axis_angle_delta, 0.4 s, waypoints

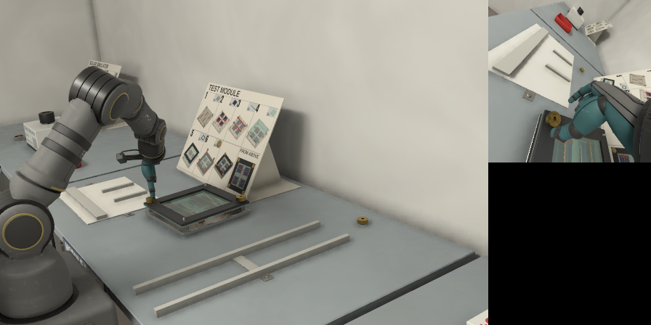R 439 332 66, 0 0 -100, 35 94 0, 38, tips 13 5 104, 12 74 106, 5 36 63. Base. Camera -78 -994 565, 50 81 -30, 84 -54 -8

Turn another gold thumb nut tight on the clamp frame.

position: -1.0 -1.0 -1.5; gripper: 3.8; thumb: 0.0 0.0 0.0; index: 0.0 0.0 0.0; middle: 0.0 0.0 0.0
base: 0.0 0.0 0.0
